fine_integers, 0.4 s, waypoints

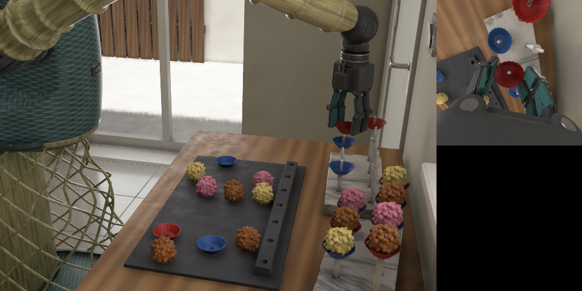R 904 -160 169, 0 1 -100, 79 -61 -1, 53. Base. Camera 842 -1386 627, -18 90 -40, 98 20 0
90385,-16011,16917,-28114,-13833,-35,5316,0,0,0

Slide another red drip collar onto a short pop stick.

90009,-17155,15034,-28121,-13823,-21,4941,0,1,1
